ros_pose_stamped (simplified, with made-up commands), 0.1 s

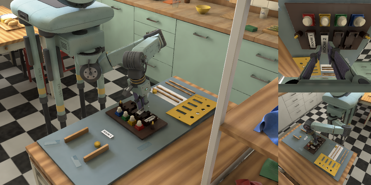R 617 13 87, 0 24 -97, -100 -1 0, 19. Base. Camera 1330 -679 770, -62 58 -53, 67 74 1
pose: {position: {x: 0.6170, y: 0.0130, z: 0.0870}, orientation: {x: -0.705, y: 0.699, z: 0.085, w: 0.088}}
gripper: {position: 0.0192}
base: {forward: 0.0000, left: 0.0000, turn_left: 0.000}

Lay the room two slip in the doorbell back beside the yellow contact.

pose: {position: {x: 0.6171, y: 0.0131, z: 0.0838}, orientation: {x: -0.706, y: 0.698, z: 0.086, w: 0.087}}
gripper: {position: 0.0093}
base: {forward: -0.0001, left: 0.0002, turn_left: 0.000}
